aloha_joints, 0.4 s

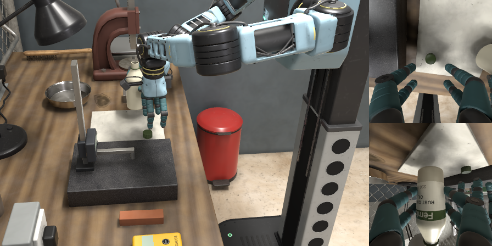R joints 19 50 -48 121 -155 35 115, 494 -77 108, 66 56 -50, -64 76 0, 44, tips 19 -30 131, 19 30 131, -19 32 131, -19 -31 131. L joints 89 22 -107 95 87 -73 170, 450 47 76, 0 0 -100, 13 -99 0, 54, tips 19 35 131, 19 -35 131, -19 -35 131, -19 35 131. Torso joints 775. Camera 505 1110 724, -11 -84 -53, -99 12 2
[1.546, 0.392, -1.865, 1.650, 1.518, -1.270, 2.975, 0.48, 0.019, 0.035, 0.131, 0.019, -0.035, 0.131, -0.019, -0.035, 0.131, -0.019, 0.035, 0.131, 0.329, 0.879, -0.845, 2.120, -2.706, 0.603, 2.008, 0.40, 0.019, -0.030, 0.131, 0.019, 0.030, 0.131, -0.019, 0.032, 0.131, -0.019, -0.031, 0.131, 0.775]

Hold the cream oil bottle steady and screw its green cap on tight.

[1.543, 0.392, -1.867, 1.649, 1.513, -1.266, 2.976, 0.48, 0.019, 0.035, 0.131, 0.019, -0.036, 0.132, -0.019, -0.036, 0.132, -0.019, 0.036, 0.132, 0.328, 0.880, -0.844, 2.121, -2.707, 0.603, 2.008, 0.27, 0.019, -0.018, 0.128, 0.019, 0.011, 0.126, -0.019, 0.011, 0.126, -0.019, -0.012, 0.126, 0.776]
